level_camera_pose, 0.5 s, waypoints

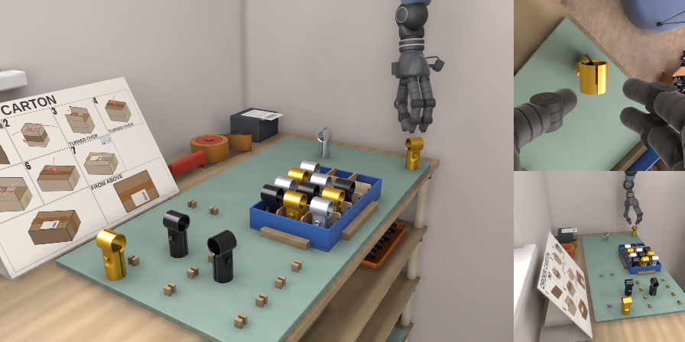R 388 338 1141, 4 97 -24, 13 -25 -96, 42, tips 0 -33 177, 15 31 178, -15 32 178. Base. Camera 470, 0 38 93, 100 1 0
R597584535504597476513475404042t500500500i500500500m500500500 B500500500

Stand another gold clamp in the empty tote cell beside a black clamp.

R600585537504597477515476404041
